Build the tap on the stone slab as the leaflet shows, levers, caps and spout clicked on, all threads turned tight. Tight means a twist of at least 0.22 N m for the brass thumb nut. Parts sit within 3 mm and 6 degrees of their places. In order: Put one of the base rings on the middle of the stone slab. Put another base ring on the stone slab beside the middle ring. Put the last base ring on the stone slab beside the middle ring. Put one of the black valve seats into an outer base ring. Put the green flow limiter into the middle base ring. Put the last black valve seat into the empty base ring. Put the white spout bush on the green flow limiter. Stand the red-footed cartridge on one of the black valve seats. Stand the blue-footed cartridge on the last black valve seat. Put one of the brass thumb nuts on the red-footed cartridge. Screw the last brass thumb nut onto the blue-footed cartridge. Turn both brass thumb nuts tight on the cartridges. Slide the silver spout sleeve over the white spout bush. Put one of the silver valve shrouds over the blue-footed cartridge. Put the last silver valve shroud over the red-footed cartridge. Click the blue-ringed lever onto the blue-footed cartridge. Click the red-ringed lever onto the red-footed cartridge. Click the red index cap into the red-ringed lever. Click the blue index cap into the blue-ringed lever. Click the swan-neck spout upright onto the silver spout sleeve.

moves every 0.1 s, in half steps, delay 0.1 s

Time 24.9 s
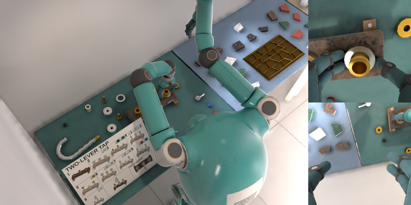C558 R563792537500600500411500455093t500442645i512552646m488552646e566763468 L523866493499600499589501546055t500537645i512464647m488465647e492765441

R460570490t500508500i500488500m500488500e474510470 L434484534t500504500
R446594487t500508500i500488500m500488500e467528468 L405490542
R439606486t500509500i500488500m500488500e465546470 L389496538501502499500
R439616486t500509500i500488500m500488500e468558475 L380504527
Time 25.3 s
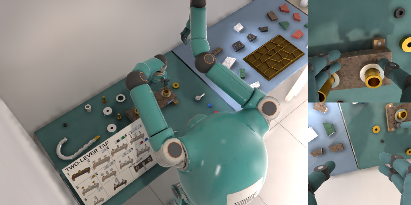C558 R553809535500600499411499455069t500451646i512538647m488538647e560769462 L507863501500600499589501546066t500542645i512459647m488459647e484770439

R439612486t500509500i500488500m500488500 L374506513
R440614485t500511500i500495500m500495500 L374512499
R440618485t500512500i500495500m500495500 L375516483
R440618487t500512500 L383520472
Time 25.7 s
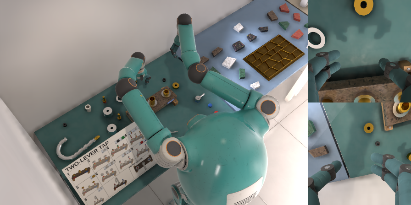C558 R540835531500600499411500455046t500463646i512526647m488526647e555783459 L479865502500600500589500545066t500542645i512459647m488459647e473776434

R440616487t500504499i500496499m500496499 L404524467e460514470
R446614487t500519494i500484495m500484495 L427524469e471510475
R454602487t500504500i500498500m500498500 L454522479
R464582491503500500500t500517495i500489497m500489497 L476516488
